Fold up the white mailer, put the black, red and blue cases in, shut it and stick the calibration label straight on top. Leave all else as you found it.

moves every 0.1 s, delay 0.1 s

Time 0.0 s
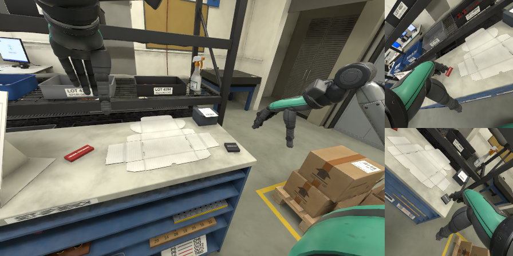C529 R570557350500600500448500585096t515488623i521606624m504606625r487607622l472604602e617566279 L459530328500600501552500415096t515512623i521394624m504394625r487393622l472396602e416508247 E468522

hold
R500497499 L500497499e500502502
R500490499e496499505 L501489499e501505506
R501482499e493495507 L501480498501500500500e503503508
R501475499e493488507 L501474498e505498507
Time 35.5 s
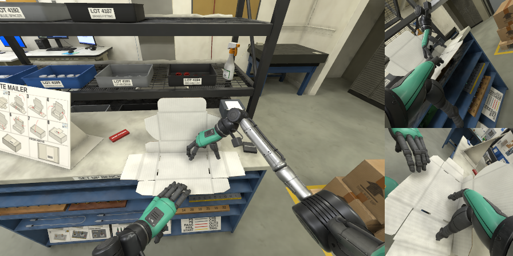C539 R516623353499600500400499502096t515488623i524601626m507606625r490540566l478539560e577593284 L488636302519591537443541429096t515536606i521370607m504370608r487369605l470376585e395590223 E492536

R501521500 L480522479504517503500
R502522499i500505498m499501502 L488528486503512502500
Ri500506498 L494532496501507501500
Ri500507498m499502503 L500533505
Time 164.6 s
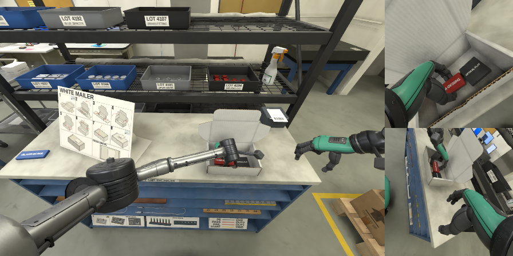C542 R611617331500600501425499566070t515504624i524589626m506589625r490540566l479539560e624571234 L540645353500600501483501401038t515482624i524428626m507429625r490457556l478458551e460581292 E502542

Lt500505500i500493500m500494500r500501501l500501501
Lt500511500i500486500m500488500r500501502l500500503
Lt501518499i500480499m500484500r500502506l501502505
Lt500514500i499479498m500486500r500501504l500501503
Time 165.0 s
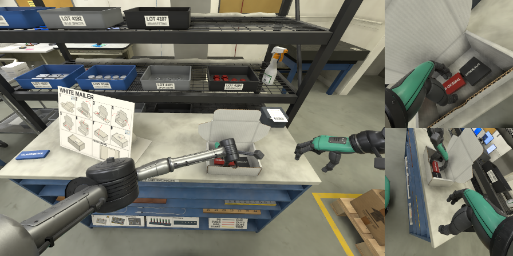C542 R611617331500600501425499566070t515504624i524589626m506589625r490540566l479539560e624571234 L540645353500600501483501401056t515490624i524418626m507419625r490458557l478459553e460581292 E502542

Lt500506500i500488499r500501506l501502504
Lt500499500i500500501m500495500r500501505l501501504
Lt500498500i500506501m500496500l501501503
L500499500l500500502
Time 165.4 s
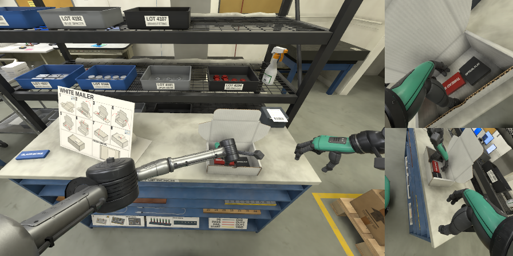C542 R611617331500600501425499566070t515504624i524589626m506589625r490540566l479539560e624571234 L540646353500600501483501401077t515499624i523404625m507409625r490460565l479461558e460581292 E502542

hold
L500498500
R500498500 L500495500m499499500
R500489500 L500484499m499500500
R500477500 L500472499
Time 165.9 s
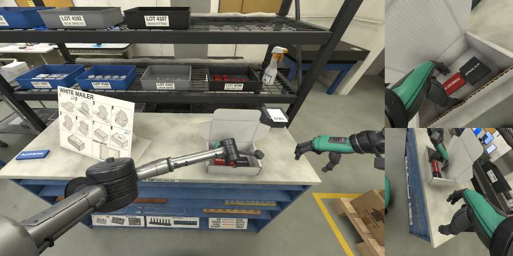C542 R611617331500600501425499566070t515504624i524589626m506589625r490540566l479539560e624571234 L540645353500600501483501401076t515498624i523408625m507407625r490460566l479461560e460581293 E502542

R500465500 L500458498m500501500
R499458499 L497451498e489486512
R499461499 L484454499500499500500e479486512
R500469499 L468464502
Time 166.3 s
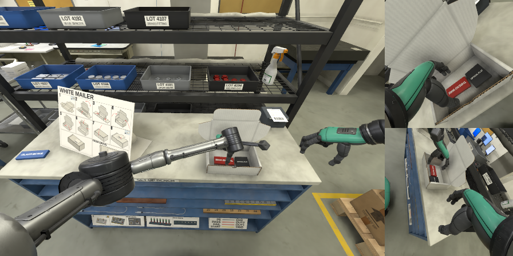C542 R611605331500600501425499566070t515504624i524589626m506589625r490540566l479539560e626566234 L540630353500600501483501401076t515498624i523408625m506407625r490460566l479461560e456578296 E502542

R500482500 L454480505
L446492507
R499499500 L442500507499499501500
L442500507e452497491
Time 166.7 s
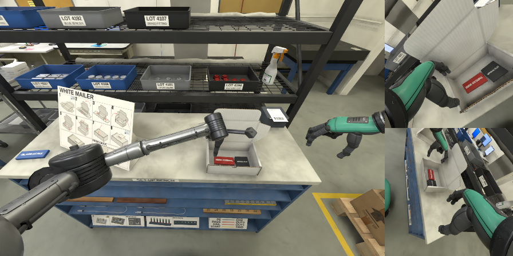C542 R611597331500600501425500566070t515504624i524589626m506589625r490540566l479539560e627563235 L527620354500600501484501401076t515498624i523408625m506407625r490460566l479461560e440576297 E502542

L443500507500498500500m501501500e453494489
L444499507
L444500503499499500500
L446500496499499501500
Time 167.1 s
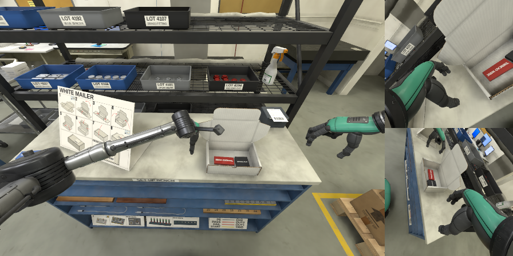C542 R611597331500600501425500566070t515504624i524589626m506589625r490540566l479539560e627563235 L504620357500600502486502401075t515498624i523408625m506408625r490460566l479461560e421574293 E502542

L455501479
L467500461500499500500
L475501450e464493472
L479500447499499500500
